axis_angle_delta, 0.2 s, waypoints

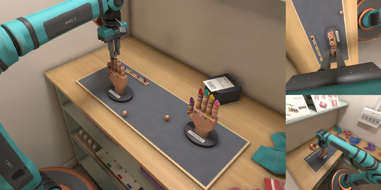R 504 197 1075, 0 0 -100, -95 -30 0, 17. Camera 225 -632 1604, 33 68 -66, 90 -44 0

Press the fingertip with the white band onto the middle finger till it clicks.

position: 0.0 0.0 -0.9; rotation: 0.60 -0.80 -0.06 0.1; gripper: 0.0
